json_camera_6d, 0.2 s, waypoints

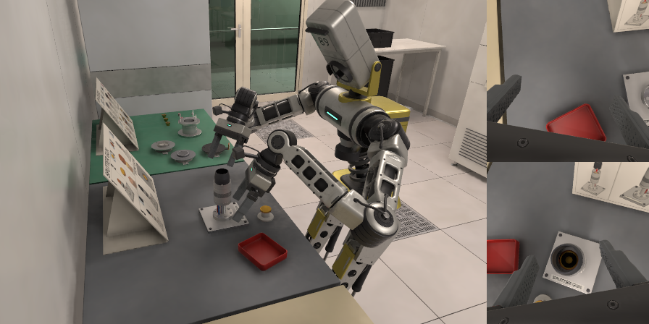R -71 -11 1183, -38 93 0, -75 -31 58, 76. L -15 115 982, -53 79 30, -1 -36 93, 110. Base. Camera 740, 0 -90 -45
{"right": {"position": [-0.071, -0.011, 1.183], "rotation": [-0.540, -0.224, -0.811, -0.752, -0.306, 0.585], "gripper": 0.076}, "left": {"position": [-0.015, 0.115, 0.982], "rotation": [-0.845, -0.495, -0.202, -0.013, -0.357, 0.934], "gripper": 0.110}, "base": [0.000, 0.000, 0.000]}

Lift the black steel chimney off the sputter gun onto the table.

{"right": {"position": [-0.069, 0.001, 1.181], "rotation": [-0.540, -0.224, -0.811, -0.752, -0.305, 0.585], "gripper": 0.076}, "left": {"position": [-0.015, 0.115, 0.982], "rotation": [-0.793, -0.592, 0.141, 0.286, -0.158, 0.945], "gripper": 0.110}, "base": [0.000, 0.000, 0.000]}
